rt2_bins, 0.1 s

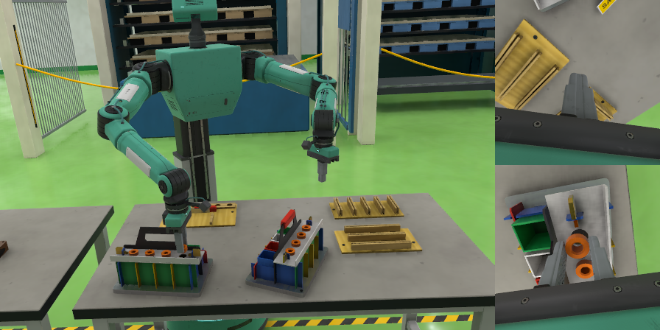R 739 -401 139, -1 1 -100, 79 -61 -1, 28. L 741 134 231, -1 -2 -100, -100 -7 1, 0. Base. Camera 1870 -775 815, -83 45 -34, 49 87 -5

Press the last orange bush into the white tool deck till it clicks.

0 128 128 127 128 128 128 212 128 128 128 128 128 128 255 128 128 128
